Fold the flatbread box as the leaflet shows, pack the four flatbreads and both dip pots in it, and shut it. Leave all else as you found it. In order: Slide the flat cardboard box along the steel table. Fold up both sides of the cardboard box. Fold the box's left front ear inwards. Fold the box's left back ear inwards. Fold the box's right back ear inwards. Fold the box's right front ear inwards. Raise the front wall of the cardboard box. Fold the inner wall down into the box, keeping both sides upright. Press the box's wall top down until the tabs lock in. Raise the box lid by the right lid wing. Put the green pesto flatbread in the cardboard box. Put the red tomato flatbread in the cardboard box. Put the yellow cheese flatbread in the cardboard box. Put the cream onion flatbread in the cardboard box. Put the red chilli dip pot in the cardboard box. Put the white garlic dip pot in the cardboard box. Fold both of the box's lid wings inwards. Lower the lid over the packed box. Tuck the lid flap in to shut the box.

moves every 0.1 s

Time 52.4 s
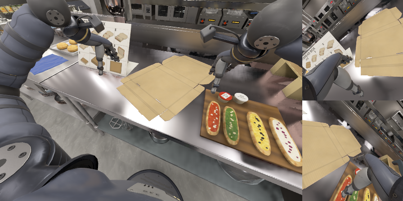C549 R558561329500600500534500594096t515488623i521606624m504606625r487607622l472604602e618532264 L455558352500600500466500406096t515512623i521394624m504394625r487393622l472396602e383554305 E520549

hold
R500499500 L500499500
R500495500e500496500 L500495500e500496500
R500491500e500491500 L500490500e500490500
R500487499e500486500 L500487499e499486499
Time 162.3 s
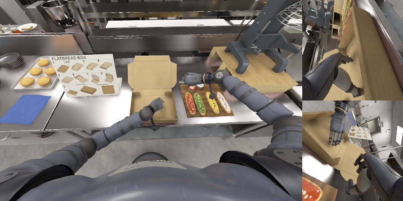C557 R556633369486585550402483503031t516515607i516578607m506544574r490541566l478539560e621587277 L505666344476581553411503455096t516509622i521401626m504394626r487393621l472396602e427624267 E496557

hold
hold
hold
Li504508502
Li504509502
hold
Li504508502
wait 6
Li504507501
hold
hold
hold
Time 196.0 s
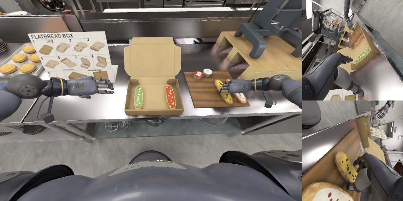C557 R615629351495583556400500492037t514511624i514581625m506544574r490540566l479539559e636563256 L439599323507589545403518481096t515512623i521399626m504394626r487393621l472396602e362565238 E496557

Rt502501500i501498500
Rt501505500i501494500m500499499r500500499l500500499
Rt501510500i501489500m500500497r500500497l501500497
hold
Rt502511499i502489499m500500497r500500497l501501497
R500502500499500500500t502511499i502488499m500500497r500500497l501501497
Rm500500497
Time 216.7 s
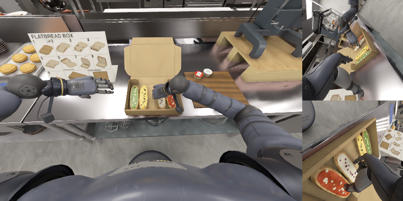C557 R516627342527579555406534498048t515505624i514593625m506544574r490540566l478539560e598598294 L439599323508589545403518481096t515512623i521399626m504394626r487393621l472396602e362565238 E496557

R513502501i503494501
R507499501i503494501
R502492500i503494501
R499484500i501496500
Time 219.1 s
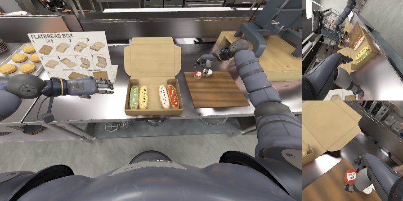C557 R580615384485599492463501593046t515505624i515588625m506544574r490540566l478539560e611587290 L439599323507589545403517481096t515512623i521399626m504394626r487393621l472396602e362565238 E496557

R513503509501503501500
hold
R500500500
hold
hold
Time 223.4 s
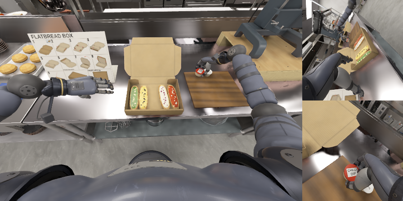C557 R581619386484599494464500593030t515514624i515575625m506544567r490542560l479540554e609589290 L439599323507589545403517481096t515512623i521399626m504394626r487393621l472396602e362565238 E496557

R478483492500501500500
R464486487500502500500
R452490482500502500500
R445492480500503500500
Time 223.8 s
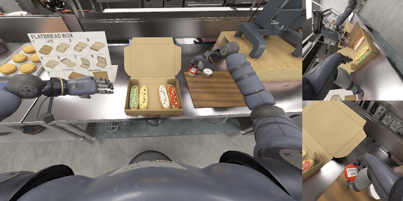C557 R564614379484599494467500594030t515514624i515575625m506544567r490542560l479540554e609590289 L439599323507589544403517481096t515512623i521399626m504394626r487393621l472396602e362565238 E496557

R441495479499505500500
R440497478499506501500
R441499478500507501500
R441501479500507500500
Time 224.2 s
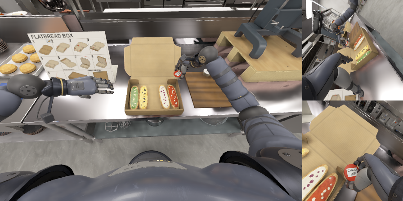C557 R541613371483599495475500597030t515515624i515575625m506544567r490542560l479540554e602596291 L439599323507589544403517481096t515512623i521399626m504394626r487393621l472396602e362565238 E496557

R441504479500506500500
R441506479500505500500
R444510479499504500500
R450514481
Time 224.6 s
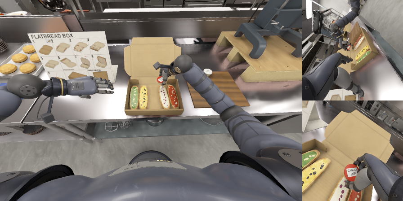C557 R516616362483599497483501599030t515515624i515575625m506544567r490542560l479540554e588602296 L439599323507589545403517481096t515512623i521399626m504394626r487393621l472396602e362565238 E496557

R461518486500501500500
R476520491e487509498
R489520495
R497519498
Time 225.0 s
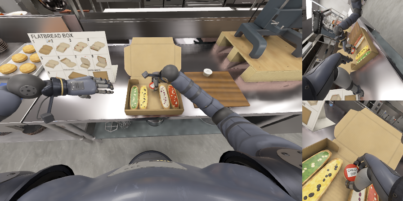C557 R504624357483599497484501599030t515515624i515575625m506544567r490542560l479540554e581607296 L439599323507589545403517481096t515512623i521399626m504394626r487393621l472396602e362565238 E496557

R500515500
R501511500
R500506500
Rt501505500i500494499
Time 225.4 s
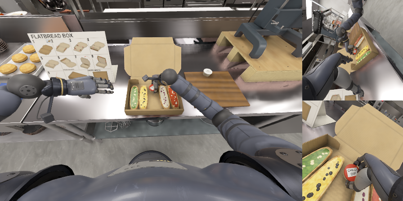C557 R503629357483599497484501599030t515515624i515575625m506544567r490542560l479540554e581608294 L439598323507589545403517481096t515512623i521399626m504394626r487393621l472396602e362565238 E496557

hold
R501500500
hold
R500500500500501500500t500503500i500497500
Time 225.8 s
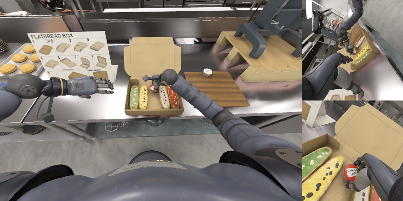C557 R503629357483599497484501599030t516514624i515575625m506544567r490542560l479540554e581608294 L439598323507589545403517481096t515512623i521399626m504394626r487393621l472396602e362565238 E496557

Rt499500500i501500500
Rt500499500i500502500
Rt500497500i500503500
Rt500496500i499504500
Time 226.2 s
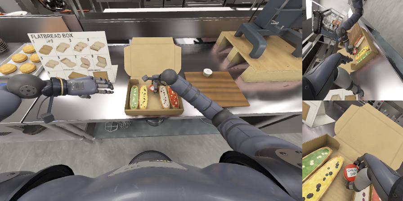C557 R503629357483599497485501599033t515513624i515577625m506544567r490542560l479540554e581609294 L439598323507589545403517481096t515512623i521399626m504394626r487393621l472396602e362565238 E496557

Rt500492500i500509500m500500502r500499502l500500501
Rt500491500i500512500m500500504r500500502l500499502
Rt500494500m500500505r500500503l501498503
Rm500500505r500500503l501499503
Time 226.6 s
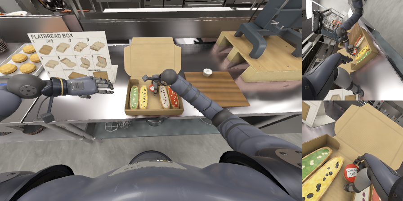C557 R503629357483599497485501599048t515503624i515590625m506543571r490541562l479539557e581609294 L439598323507589545403517481096t515512623i521399626m504394626r487393621l472396602e362565238 E496557

Rl500500502
Rm500500502r499500502
Rl500500501
R500495500r500499501l500500501
R500487500r500499501
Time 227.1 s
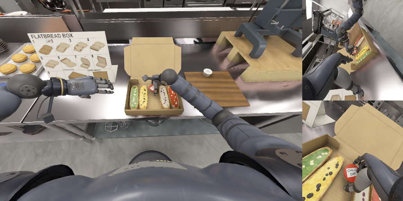C557 R503629357483599497485501599049t515503624i515590625m506543574r490541565l479539559e580608294 L439598323507589545403517481096t515512623i521399626m504394626r487393621l472396602e362565238 E496557

R500481500
R501477501r500500501
R504476502
R508477505
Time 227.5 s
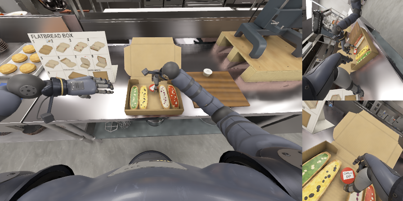C557 R504619358483599497485500599049t515503624i515590625m506543574r490540566l478539559e580605297 L439598323507589545403517481096t515512623i521399626m504394626r487393621l472396602e362565238 E496557

R517483508
R529490512
R541494515
R552496518e535488490
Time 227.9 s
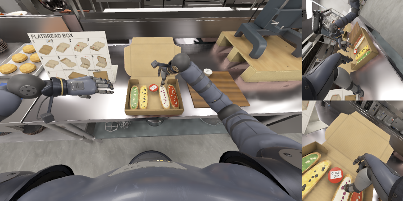C557 R516614363483599497485501599049t515503624i515590625m506543574r490540566l478539559e587602297 L439598323508589545403518481096t515512623i521399626m504394626r487393621l472396602e362565238 E496557

R558497520500501500500
R561497521
R561498521500501500500
R561499522500502500500
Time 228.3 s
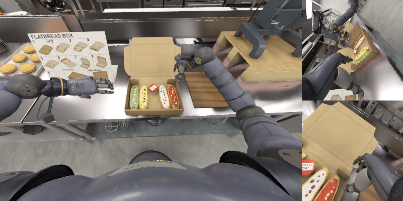C557 R542613372483599497486501599049t515503624i515590625m506543574r490540566l478539559e602596292 L439599323507589545403518481096t515512623i521399626m504394626r487393621l472396602e362565238 E496557

R562500522
R562500521501502500500
R562500521
R562501522500501500500
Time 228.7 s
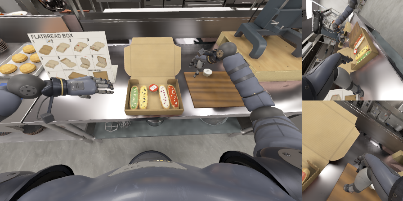C557 R570613382483599498488500599049t515503624i515590625m506543574r490540566l478539559e610590288 L439599323507589545403517481096t515512623i521399626m504394626r487393621l472396602e362565238 E496557

R560502521500501500500
R555502520
R547503517
R537504513
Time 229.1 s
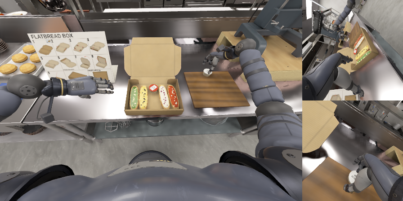C557 R594614390482598498489500599049t515503624i515590625m506543574r490540566l478539559e611585291 L439599323507589545403517481096t515512623i521399626m504394626r487393621l472396602e362565238 E496557

R524504508
R510502503
hold
hold
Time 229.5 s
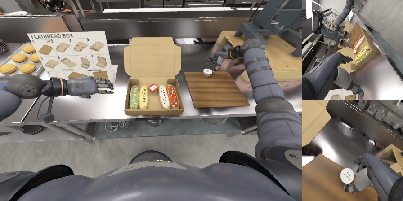C557 R601615392483598498489500599049t515503624i515590625m506543574r490540566l478539559e611584292 L439599323507589545403517481096t515512623i521399626m504394626r487393621l472396602e362565238 E496557

R499507500
R500516500
R500520500
R500519500
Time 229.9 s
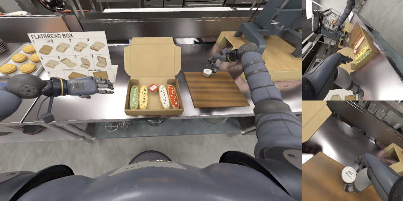C557 R601620392483599498489500599049t515503624i515590625m506543574r490540566l478539559e610586292 L439599323507589545403517481096t515512623i521399626m504394626r487393621l472396602e362565238 E496557

R500516500
R500513500
R500510500
R500507500
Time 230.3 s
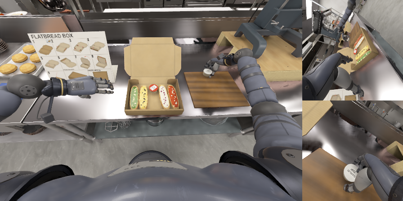C557 R601626393483599498489500599049t515503624i515590625m506543574r490540566l478539559e609588291 L439599323507589545403517481096t515512623i521399626m504394626r487393621l472396602e362565238 E496557

hold
hold
hold
Rt500505500i500495500
hold
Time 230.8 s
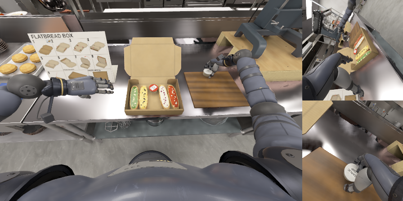C557 R601627393483599498489500599047t515504624i515589625m506543574r490540566l478539559e609588291 L439599323507589545403517481096t515512623i521399626m504394626r487393621l472396602e362565238 E496557

Rt500505500i500495500
Rt500505500i500495500
Ri500495500
Rt500504500i500495500
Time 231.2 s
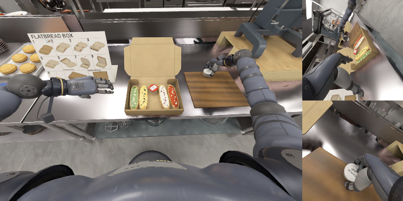C557 R601627393483599498489500599037t515510624i515582625m506543574r490540566l478539559e609588291 L439599323507589545403517481096t515512623i521399626m504394626r487393621l472396602e362565238 E496557

Rt500504500i500495500
Ri500495500
Rt500504500i500495500
Rt500501500i500498500
Rt501505500i501495500m500500498r500500498l501500499
Rm500500497r500500497l501500497
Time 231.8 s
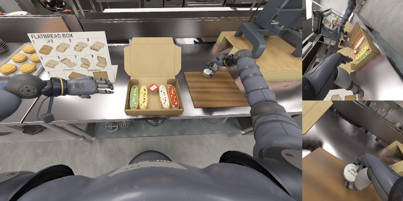C557 R601627393483599498489500599032t515513624i515577625m506543574r490540566l478539559e609588291 L439599323507589545403517481096t515512623i521399626m504394626r487393621l472396602e362565238 E496557

Rt501506499i501494499m500500497
Rt500507499i500494499m500500497r500500497l501500497
Ri500494499m500500497r500500497l500501498
Rm500500497
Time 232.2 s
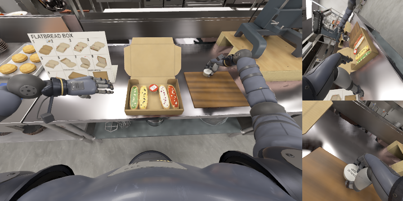C557 R601627393483599498489500599030t515515624i515576625m506544569r490540562l479539555e609588291 L439599323507589545403517481096t515512623i521399626m504394626r487393621l472396602e362565238 E496557

hold
R500498500t500505500m500501498r500501498l500501499
R500494500
R500489500
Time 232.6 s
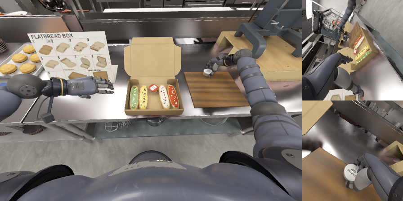C557 R601627393483599498489500599030t515515624i515576625m506544567r490541560l478540554e609588291 L439599323507589545403517481096t515512623i521399626m504394626r487393621l472396602e362565238 E496557

R500485499
R498482498
R494482496
R485484490
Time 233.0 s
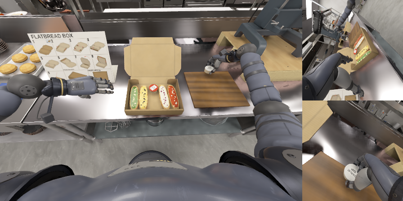C557 R600620392483599498489500599030t515515624i515576625m506545567r490541559l478541554e610586291 L439599323507589545403517481096t515512623i521399626m504394626r487393621l472396602e362565238 E496557

R473487482e511502486
R462490476
R455492471
R452493469
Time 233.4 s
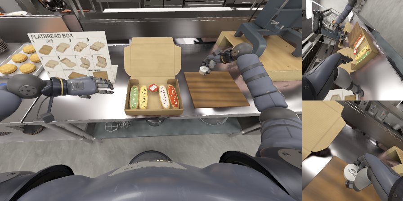C557 R584614382483599498489500599030t515515624i515576625m506545567r490541559l478541554e614588284 L439598323507589544403517481096t515512623i521399626m504394626r487393621l472396602e362565238 E496557

R451495469
R450497469499499500500
R450498468499498500500
R450498468
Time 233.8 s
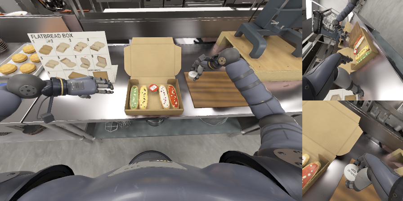C557 R562613368484599498488500599030t515515624i515576625m506545567r490541559l478541554e614592281 L439598323507589544403517481096t515512623i521399626m504394626r487393621l472396602e362565238 E496557

R450499468500498501500
R450501469
R450502469499499500500
R450503469499498500500
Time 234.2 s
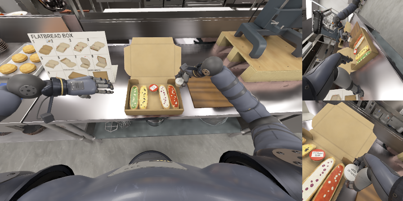C557 R540613354483599498486500599030t515515624i515576625m506545567r490541559l478541554e608598283 L439598323507589545403517481096t515512623i521399626m504394626r487393621l472396602e362565238 E496557

R450504469
R451507468
R451508468
R454511471
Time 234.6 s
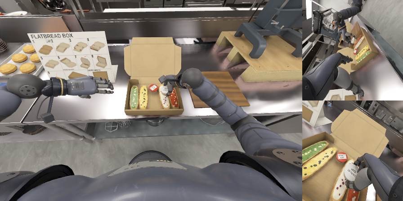C557 R521615341483599497485500599030t515515624i515576625m506545567r490541559l478541554e595606287 L439598323507589544403517481096t515512623i521399626m504394626r487393621l472396602e362565238 E496557

R460513475500499500500
R471516481
R483518488
R493518494
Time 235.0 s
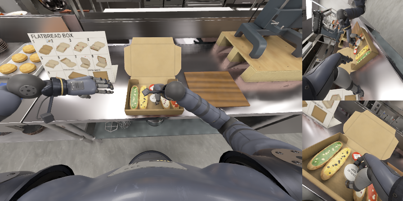C557 R505621332483599497484500599030t515515624i515576625m506545567r490541559l478541554e586612286 L439598323507589545403517481096t515512623i521399626m504394626r487393621l472396602e362565238 E496557

R498517498
R500514500e505500495
R500510500
R501505501
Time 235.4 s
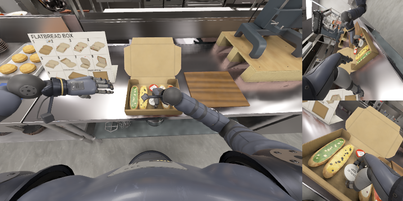C557 R504629331483599497484500599030t515515624i515576625m506545567r490541559l478541554e587613284 L439599323507589545403517481096t515512623i521399626m504394626r487393621l472396602e362565238 E496557

R501502500
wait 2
Rt500503500i500497500
Rt500501500i500499500
Rt500498500i500502500
Rt500497500i500503500
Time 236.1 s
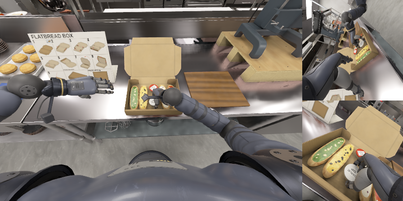C557 R504629331483599497484500599032t515514624i515578625m506545567r490541559l478541554e587613283 L439599323507589545403517481096t515512623i521399626m504394626r487393621l472396602e362565238 E496557

Rt500496500i500504500
Rt500493500i500508500m500500502r500500502l500500501
Rt500491500i500511500m500499505r500499503l500500502
Rm500499505r500498503l500500503
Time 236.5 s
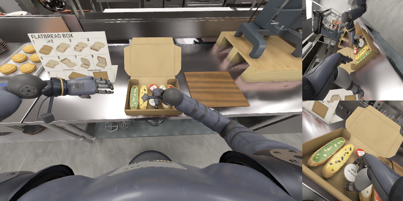C557 R504629331483599497484500599045t515506624i514588626m506544570r490540562l478541555e587613283 L439599323507589545403517481096t515512623i521399626m504394626r487393621l472396602e362565238 E496557

Rm500499505r500499503l500500502
Rm500500503l500500502
Rr500500502
Rr500500502
R500497500r500501502l501498502
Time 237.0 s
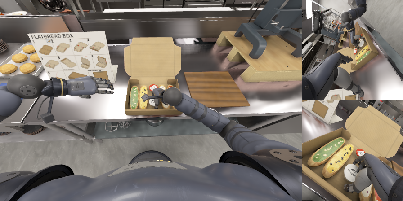C557 R504629331483599497484500599049t515503624i514590625m506544574r490539565l478541558e587613283 L439599323507589545403517481096t515512623i521399626m504394626r487393621l472396602e362565238 E496557

R500491500
R500484500l500499501
R500479500
R501477501
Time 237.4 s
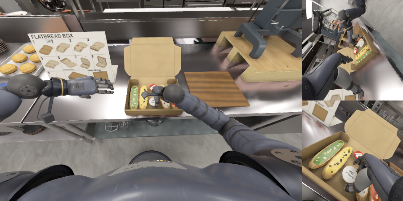C557 R504624331483598497484500599049t515503624i515590625m506544574r490540566l478539559e586612286 L439599323507589545403517481096t515512623i521399626m504394626r487393621l472396602e362565238 E496557

R504476504l501500500
R507479505503496499500
R509484504509490499500
R508489503510490499500
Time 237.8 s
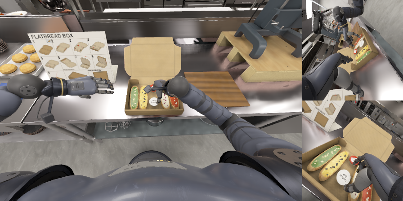C557 R507614333484599502477494597049t515503624i515590625m506544574r490541566l479539559e588608289 L439599323508589545403518481096t515512623i521399626m504394626r487393621l472396602e362565238 E496557

R504496501505494500500
R500499500501498500500
hold
hold
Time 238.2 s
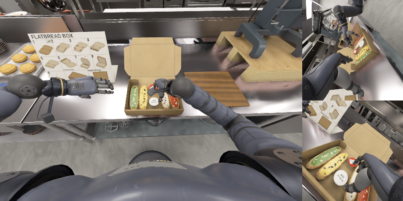C557 R507613333484599506472490596049t515503624i515590625m506544574r490541566l479539559e591608289 L439599323507589545403517481096t515512623i521399626m504394626r487393621l472396602e362565238 E496557

Lm500501500
R501500500 Li498496499m500515500r500509502l500501501
Li496496498m501545486r500533498l502520507
Li495497499m502557462r502559474l505551499
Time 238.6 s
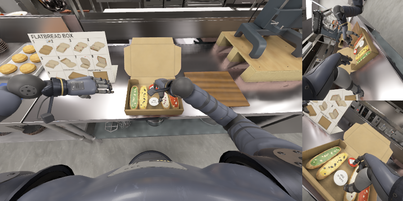C557 R507613333484599506472490596049t515503624i515590625m506544574r490541566l479539559e590608289 L439599323507589545403517481091t515512623i519396625m504415624r487406623l472401605e362565238 E496557

Lm502540455r503554449l507562472
Li498499500m502517468r504529450l505540453
Lm501504488l502514462
Lm500502493l500500482
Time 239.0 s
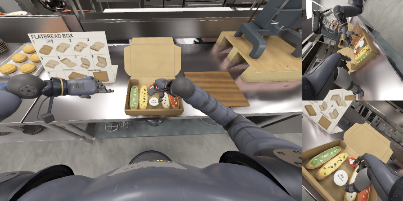C557 R508613333484599506472490596049t515503624i515590625m506544574r490541566l479539559e591608289 L439599323507589545403518481071t515512623i515395624m506456579r490460569l478462566e362565238 E496557

hold
Ri500501500 Lr500500499l500499497
Rt500497500i500505500 Lm500500499l501499499
Rt500491500i500510500 Ll501500499
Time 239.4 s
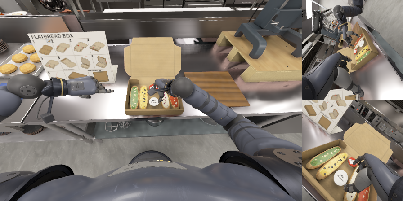C557 R508613333484599506472490596050t515502624i514592625m506544574r490541566l479539559e591608289 L439599323507589545403517481070t515512623i515396624m506457574r490460566l478461560e362565238 E496557

Rt500487499i501513498
Rt500488499i501509498
hold
hold
